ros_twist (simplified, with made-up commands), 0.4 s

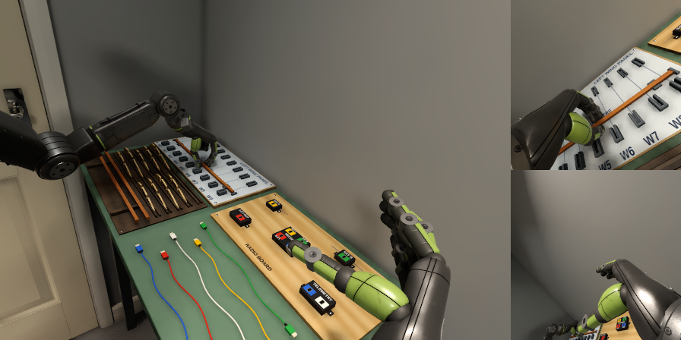R 417 -276 288, 19 98 7, 94 -20 26, 96, tips 15 -12 123, 21 106 124, 4 106 125, -13 107 122, -28 104 102. L 607 352 15, 1 -2 -100, -100 9 -1, 10, tips 15 -34 124, 24 -60 125, 6 -59 125, -10 -40 60, -21 -39 55. Base. Camera 174 -407 484, 57 67 -49, 79 -61 9

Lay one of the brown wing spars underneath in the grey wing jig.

right_twist: {linear: {x: 0.000, y: 0.000, z: 0.000}, angular: {x: 0.00, y: 0.00, z: 0.00}}
right_gripper: {position: 0.096}
right_thumb: {thumb_x: 0.000, thumb_y: 0.000, thumb_z: 0.000}
right_index: {index_x: 0.000, index_y: 0.000, index_z: 0.000}
right_middle: {middle_x: 0.000, middle_y: 0.000, middle_z: 0.000}
right_ring: {ring_x: 0.000, ring_y: 0.000, ring_z: 0.000}
right_little: {little_x: 0.000, little_y: 0.000, little_z: 0.000}
left_twist: {linear: {x: 0.001, y: 0.002, z: 0.016}, angular: {x: 0.00, y: 0.00, z: 0.00}}
left_gripper: {position: 0.011}
left_thumb: {thumb_x: 0.000, thumb_y: 0.000, thumb_z: 0.000}
left_index: {index_x: 0.000, index_y: 0.000, index_z: 0.000}
left_middle: {middle_x: 0.000, middle_y: 0.000, middle_z: 0.000}
left_ring: {ring_x: 0.000, ring_y: 0.000, ring_z: 0.000}
left_little: {little_x: 0.000, little_y: 0.000, little_z: 0.000}
cmd_vel: {linear: {x: 0.000, y: 0.000}, angular: {z: 0.000}}
